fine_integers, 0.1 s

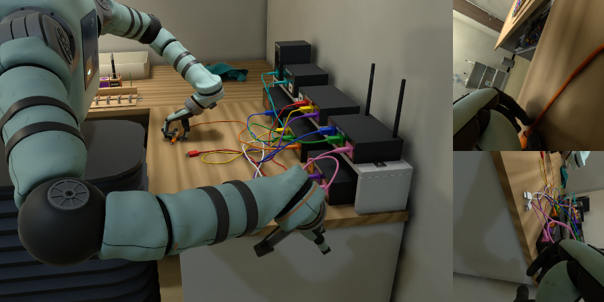R 491 -329 73, 53 -4 -85, 8 100 0, 8, tips 14 25 91, 15 54 92, 5 37 63. L 248 327 -1, -18 -25 -95, 95 -31 -10, 7, tips 14 -26 89, 15 -54 92, 5 -37 62. Base. Camera 252 -894 531, 12 90 -43, 99 -14 -2
49132,-32897,7252,1012,25773,-308,793,1435,2493,9087,1479,5417,9153,547,3674,6252,24765,32652,-127,24201,17863,-4531,731,1419,-2555,8918,1458,-5391,9179,522,-3700,6242,0,0,0

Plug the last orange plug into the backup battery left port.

49154,-32844,7282,1011,25774,-309,813,1426,2411,9088,1482,5394,9143,545,3589,6212,24610,32637,-398,24212,17881,-4604,231,1521,-2854,9119,1558,-4891,9179,518,-3704,6237,1,8,1
